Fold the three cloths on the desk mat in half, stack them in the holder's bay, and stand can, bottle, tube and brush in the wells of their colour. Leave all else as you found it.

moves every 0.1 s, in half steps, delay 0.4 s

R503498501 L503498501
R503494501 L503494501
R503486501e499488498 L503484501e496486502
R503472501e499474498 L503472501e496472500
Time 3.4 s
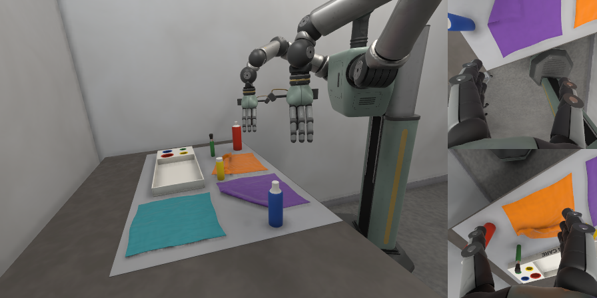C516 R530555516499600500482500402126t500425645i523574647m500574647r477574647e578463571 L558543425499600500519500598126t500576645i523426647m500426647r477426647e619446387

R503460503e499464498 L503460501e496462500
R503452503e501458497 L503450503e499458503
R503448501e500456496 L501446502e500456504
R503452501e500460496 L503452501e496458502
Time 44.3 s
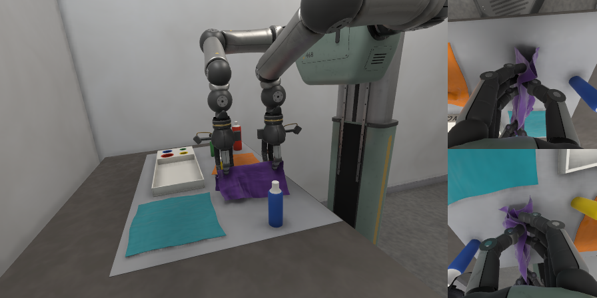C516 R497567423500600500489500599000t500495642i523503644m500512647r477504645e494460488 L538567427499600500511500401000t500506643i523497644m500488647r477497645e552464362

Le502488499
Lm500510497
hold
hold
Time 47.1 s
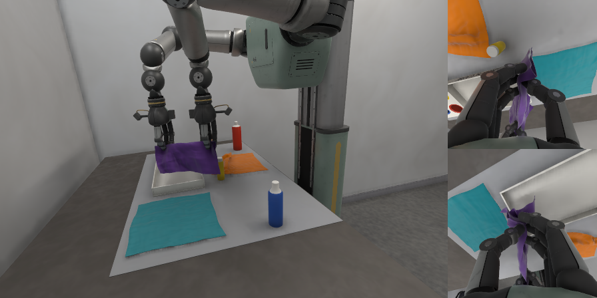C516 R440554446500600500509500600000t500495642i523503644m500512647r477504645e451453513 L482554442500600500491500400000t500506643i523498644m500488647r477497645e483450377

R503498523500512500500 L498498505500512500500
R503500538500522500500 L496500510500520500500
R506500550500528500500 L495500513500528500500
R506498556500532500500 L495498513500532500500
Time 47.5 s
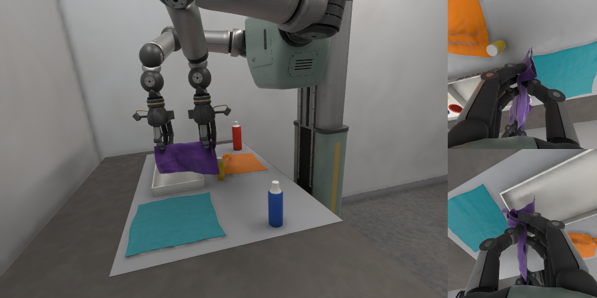C516 R440554447500600500510500600000t500495642i523503644m500512647r477504645e451453514 L481554442500600500490500400000t500506643i523498644m500488647r477497645e483450377

R507496558500534500500 L494498516500534500500
R509498559500534500500e506486552 L491498515500534500500
R509498557500534500500e509478546 L488498514500534500500
R511498556500534500500 L488498514501534502500
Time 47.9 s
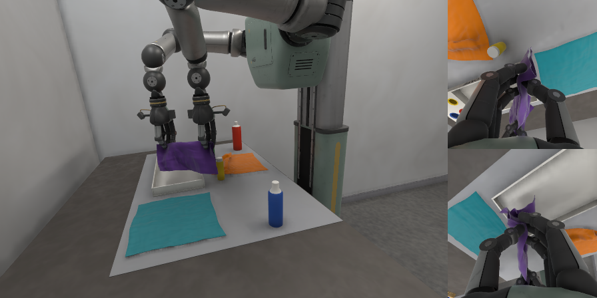C516 R441554456500600500527500596000t500495642i523502644m500512647r477503644e450454524 L480554444500600500473500404000t500506643i523498644m500488647r477498645e482450380

R512498556502534499500 L486498514501534502500
R514498555502534499500 L485498517500534500500
R516498554500532500500 L485498517500534500500t500491496
R518498553501532502500 L484498518500534500500e497490523
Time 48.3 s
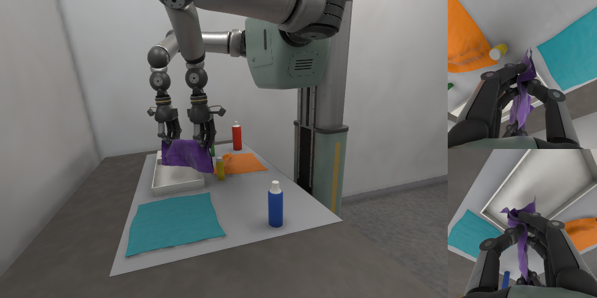C516 R442554468500600499551500586000t500495642i523502644m500512647r477503644e452451536 L477554448500600500449500414000t500506643i523498644m500488647r477498645e481448384

R518498553503534501500 L482498518500534500500e497488525
R518498549500534500500 L482498520500532500500i500501499
R518498549500534500500 L481500521500532500500
R520498548502534499500 L479498522500534500500
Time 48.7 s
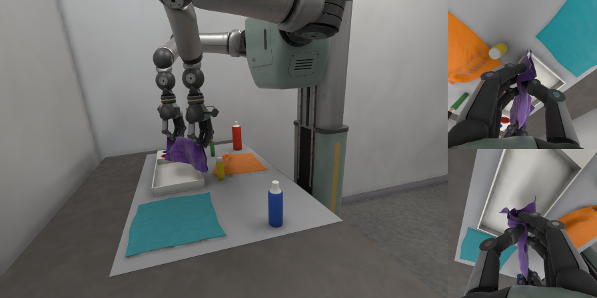C516 R445554480500600500571500570000t500495642i523502644m500512647r477503644e455453548 L474554451500600500429500430000t500506643i523498644m500488647r477498645e480447388

R521498545502534499500 L479498522503534501500
R521498541500532500500 L479498522503532501500
R521498539500530500500e523500538 L481498521500530500500
R515498531500522500500 L487498516500522500500
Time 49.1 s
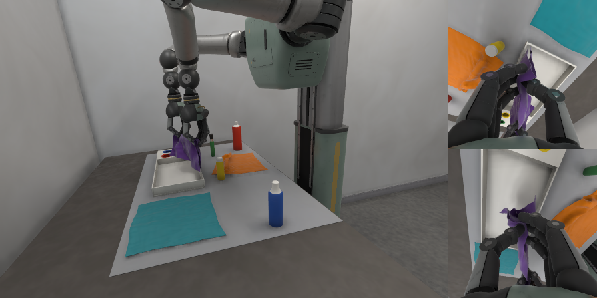C516 R449554492500600500587500550000t500495642i523502644m500512647r477503644e460454559 L469554456500600499413500450000t500505643i523499643m500488647r477498645e480445394

R510498520500514500500 L491500510500514500500
R508498508502508499500 L496500502501508502500
hold
L503498497500500500500
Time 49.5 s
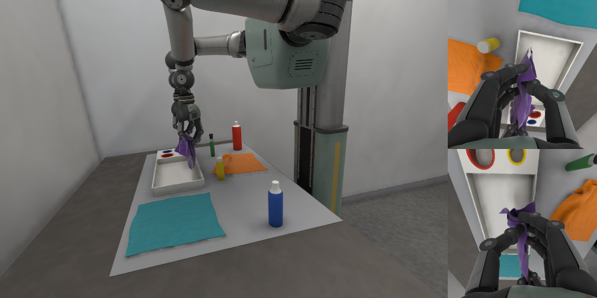C516 R453554501500600500596500528000t500495642i523502644m500512647r477503644e465454568 L464554461500600500404500472000t500505643i523499643m500488647r477498645e479445400

R502498499
hold
hold
hold
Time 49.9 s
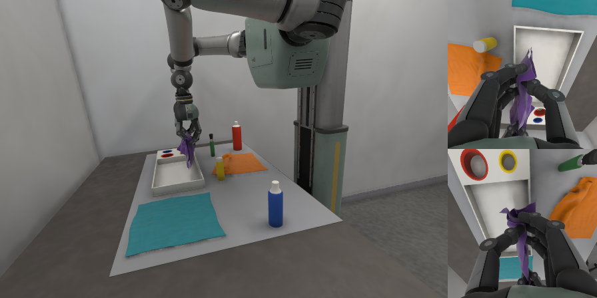C516 R453554502500600500597500523000t500495642i523502644m500512647r477504644e465454568 L463554462500600500403500477000t500505643i523499643m500488647r477498645e479445400

hold
hold
R504512500 L504514500
R506528504 L507532501
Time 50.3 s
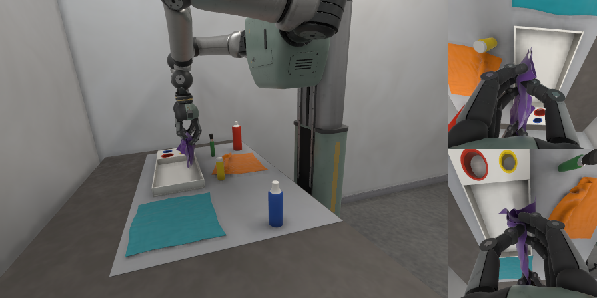C516 R453554503500600500597500523000t500495642i523502644m500512647r477504644e465454568 L463554462500600500403500477000t500505643i523499643m500488647r477498645e479445401

R506540504 L508544503
R506544504 L508548503
R508546503 L509552501e495534513
R505548502 L507552501e496530517
R496548502 L497550499e496532512
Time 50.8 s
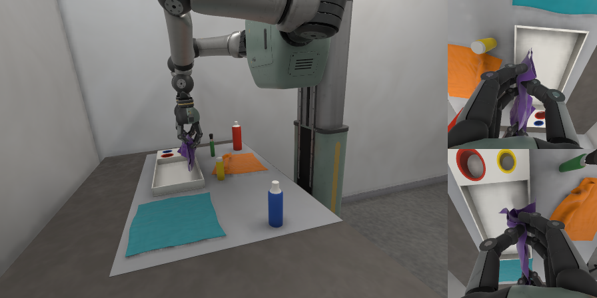C516 R454560503501600500597499523000t500495642i523502644m500512647r477504645e464458568 L464560463500600500403500477000t500505643i523499643m500488647r477498645e478449402

R486546497 L487546495
R475544493e488518481 L477542492
R470542491e486516478 L472540490
R465538489e487520475 L468534490e497538499
